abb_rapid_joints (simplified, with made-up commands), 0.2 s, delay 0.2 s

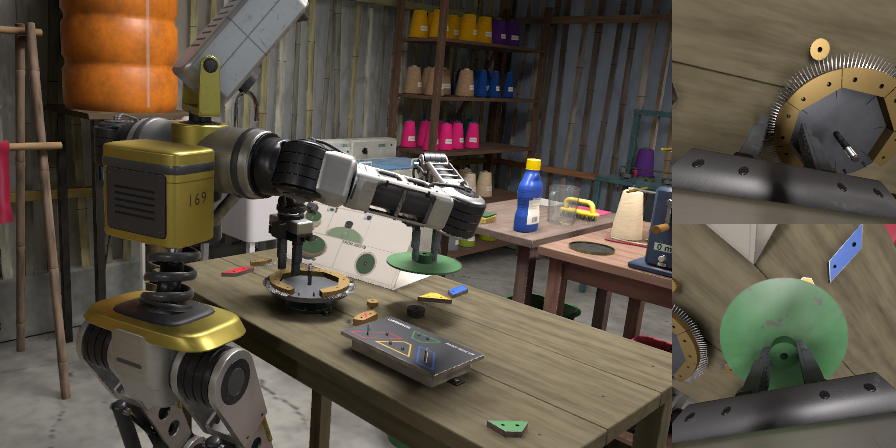R joints 67 52 -61 91 -104 100 -6, 481 -299 132, 0 0 -100, 65 -76 0, 34. L joints 90 14 -106 103 -93 74 -109, 364 -2 75, 0 0 -100, -33 -94 0, 42. Torso joints 412. Base. Camera -916 -807 534, 86 46 -22, 48 -87 6
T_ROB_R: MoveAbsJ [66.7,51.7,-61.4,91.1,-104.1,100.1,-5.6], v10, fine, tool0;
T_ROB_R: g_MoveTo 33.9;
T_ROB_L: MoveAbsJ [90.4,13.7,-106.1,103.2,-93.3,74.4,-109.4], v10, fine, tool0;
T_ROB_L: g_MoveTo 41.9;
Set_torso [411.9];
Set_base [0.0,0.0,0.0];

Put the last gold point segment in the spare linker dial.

T_ROB_R: MoveAbsJ [66.7,51.7,-61.3,91.2,-104.1,100.2,-5.5], v10, fine, tool0;
T_ROB_R: g_MoveTo 23.9;
T_ROB_L: MoveAbsJ [93.3,21.3,-104.2,102.5,-89.7,76.8,-118.5], v300, fine, tool0;
T_ROB_L: g_MoveTo 48.9;
Set_base [-0.1,0.0,0.0];
